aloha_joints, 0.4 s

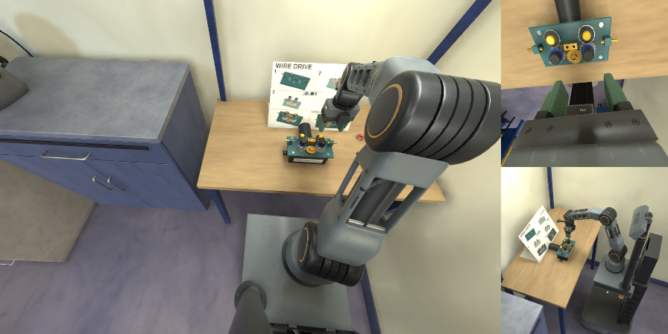R joints 11 17 104 0 59 -16, 486 -84 229, 0 0 -100, 9 -100 0, 60. Torso joints 554. Base. Head 5 60. Camera 7 172 716, 50 4 -86, 8 -100 0
[0.194, 0.293, 1.811, -0.001, 1.034, -0.286, 0.64, 0.554, 0.000, 0.000, 0.000, 0.080, 1.041]

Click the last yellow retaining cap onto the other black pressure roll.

done
